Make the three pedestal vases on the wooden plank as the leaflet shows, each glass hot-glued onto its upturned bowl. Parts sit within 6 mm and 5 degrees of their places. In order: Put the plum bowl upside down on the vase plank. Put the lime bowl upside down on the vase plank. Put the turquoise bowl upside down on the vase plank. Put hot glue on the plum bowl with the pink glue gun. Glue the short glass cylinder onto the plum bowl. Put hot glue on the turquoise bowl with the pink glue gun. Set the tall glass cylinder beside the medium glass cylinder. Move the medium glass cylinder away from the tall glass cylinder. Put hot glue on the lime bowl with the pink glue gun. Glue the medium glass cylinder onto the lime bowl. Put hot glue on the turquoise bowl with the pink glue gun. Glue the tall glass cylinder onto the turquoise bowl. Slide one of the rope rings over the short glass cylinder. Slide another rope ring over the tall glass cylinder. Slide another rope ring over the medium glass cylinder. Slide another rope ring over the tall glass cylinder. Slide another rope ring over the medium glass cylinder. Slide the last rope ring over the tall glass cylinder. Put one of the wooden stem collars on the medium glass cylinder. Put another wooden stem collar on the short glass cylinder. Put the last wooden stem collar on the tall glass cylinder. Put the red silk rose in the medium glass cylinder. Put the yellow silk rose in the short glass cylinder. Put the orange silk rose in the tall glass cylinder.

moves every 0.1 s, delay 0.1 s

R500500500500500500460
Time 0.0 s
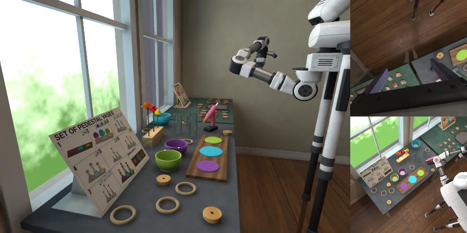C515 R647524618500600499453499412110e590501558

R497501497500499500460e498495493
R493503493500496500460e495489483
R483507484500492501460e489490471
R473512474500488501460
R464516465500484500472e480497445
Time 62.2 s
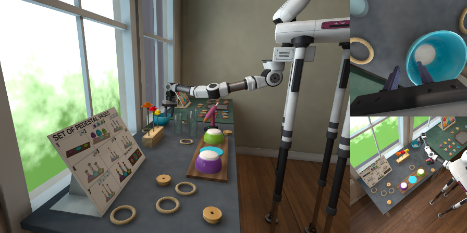C515 R487602644491599494416489447045e563543591

hold
R500500500500500500463
hold
hold
hold
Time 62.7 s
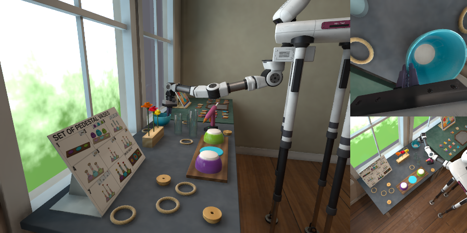C515 R487602644491599494416489447004e563543591

R501499499
R501495499
R500486499
R499475500501499501500
R500464498504498503500
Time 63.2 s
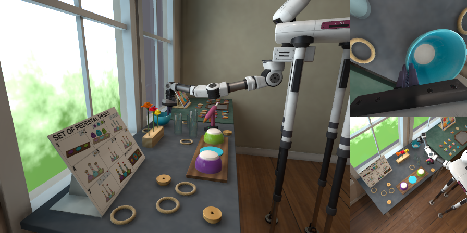C515 R487599643492600495416490447004e563543590

R501454493508497505500
R501446487513494507500e499499453
R502440483519492510500e502505445
R503437480523490511500e507510444
R503435479526490511500e511513449
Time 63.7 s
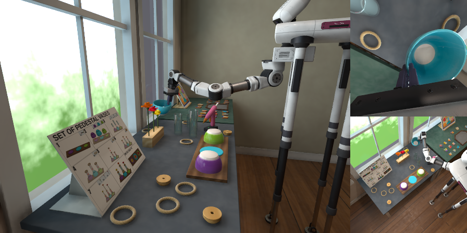C515 R488574638479596516423494437004e562542572

R503433478527490510500e513513456
R503433478528491509500e514515464
R505438475529491508500e515518469
R507447471529492507500
R511462464529493506500
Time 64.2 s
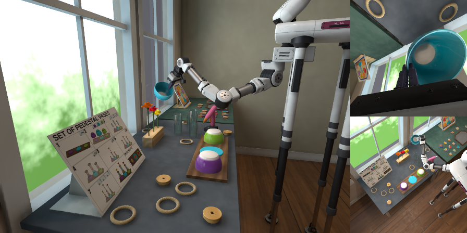C515 R490541626459574554435518426004e569550551

R516479456529494505500
R520495449530495504500
R523505444531497504500
R525509442530498503500e555557497
R525510440529498503500e554549503
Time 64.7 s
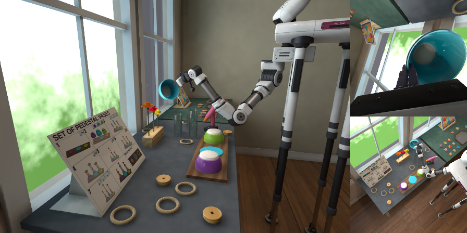C515 R500534602449533579439550439004e589576541

R525510439527495502500e551543509
R525512438525491500500e548538515
R526513439522486498500e547534518
R527514438519480496500
R529514439517477495500
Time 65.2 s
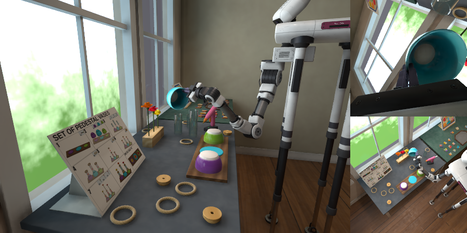C515 R513540570434497575448574457004e615597546

R531513439516476495500
R532513440517476496500
R533512439518476497500
R533513439518476498500
R533514439518476500500
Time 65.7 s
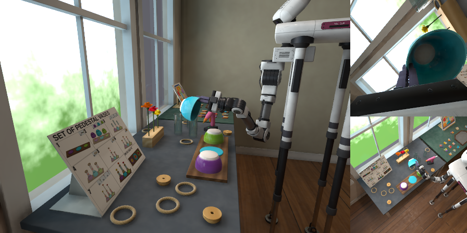C515 R530547537408487537473590464004e636608562

R532520443519476501500
R531528447520476502500
R527534456518477503500
R523538465516480504500
R517535476513484504500e513497533
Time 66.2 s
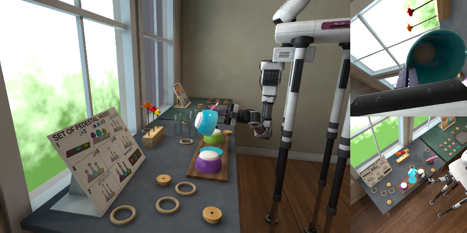C515 R546560510402481490482597486004e649611580

R510526485509490503500
R505513492505494502500
R501505498
hold
hold
